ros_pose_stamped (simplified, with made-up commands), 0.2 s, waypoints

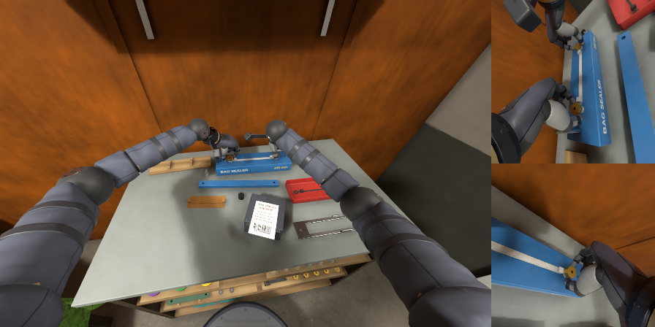R 706 -138 72, 3 -19 -98, 99 -13 5, 16, tips 14 25 124, 15 68 125, 6 44 66, -10 40 59, -22 41 53. L 683 68 73, 19 6 -98, -52 86 -5, 15, tips 16 -26 124, 15 -68 125, 6 -43 66, -10 -40 59, -22 -39 53. Base. Head 0 43. Camera 133 0 548, 73 0 -68, 0 -100 0
right_pose: {position: {x: 0.7063, y: -0.1379, z: 0.0723}, orientation: {x: 0.750, y: 0.654, z: -0.055, w: 0.082}}
right_gripper: {position: 0.0159}
right_thumb: {thumb_x: 0.0143, thumb_y: 0.0251, thumb_z: 0.1238}
right_index: {index_x: 0.0153, index_y: 0.0684, index_z: 0.1254}
right_middle: {middle_x: 0.0062, middle_y: 0.0436, middle_z: 0.0658}
right_ring: {ring_x: -0.0098, ring_y: 0.0400, ring_z: 0.0586}
right_little: {little_x: -0.0221, little_y: 0.0410, little_z: 0.0533}
left_pose: {position: {x: 0.6828, y: 0.0683, z: 0.0730}, orientation: {x: -0.269, y: 0.958, z: 0.000, w: 0.101}}
left_gripper: {position: 0.0150}
left_thumb: {thumb_x: 0.0164, thumb_y: -0.0257, thumb_z: 0.1241}
left_index: {index_x: 0.0150, index_y: -0.0681, index_z: 0.1250}
left_middle: {middle_x: 0.0061, middle_y: -0.0432, middle_z: 0.0663}
left_ring: {ring_x: -0.0097, ring_y: -0.0395, ring_z: 0.0586}
left_little: {little_x: -0.0218, little_y: -0.0393, little_z: 0.0530}
base: {forward: 0.0000, left: 0.0000, turn_left: 0.000}
head: {pan: -0.001, tilt: 0.751}

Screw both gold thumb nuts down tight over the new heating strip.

right_pose: {position: {x: 0.7063, y: -0.1376, z: 0.0721}, orientation: {x: 0.658, y: 0.746, z: -0.043, w: 0.089}}
right_gripper: {position: 0.0161}
right_thumb: {thumb_x: 0.0144, thumb_y: 0.0248, thumb_z: 0.1239}
right_index: {index_x: 0.0153, index_y: 0.0693, index_z: 0.1254}
right_middle: {middle_x: 0.0063, middle_y: 0.0436, middle_z: 0.0718}
right_ring: {ring_x: -0.0098, ring_y: 0.0400, ring_z: 0.0606}
right_little: {little_x: -0.0211, little_y: 0.0390, little_z: 0.0563}
left_pose: {position: {x: 0.6825, y: 0.0682, z: 0.0728}, orientation: {x: -0.392, y: 0.915, z: 0.015, w: 0.096}}
left_gripper: {position: 0.0145}
left_thumb: {thumb_x: 0.0169, thumb_y: -0.0260, thumb_z: 0.1240}
left_index: {index_x: 0.0151, index_y: -0.0674, index_z: 0.1249}
left_middle: {middle_x: 0.0061, middle_y: -0.0432, middle_z: 0.0657}
left_ring: {ring_x: -0.0098, ring_y: -0.0396, ring_z: 0.0587}
left_little: {little_x: -0.0215, little_y: -0.0402, little_z: 0.0532}
head: {pan: 0.001, tilt: 0.751}
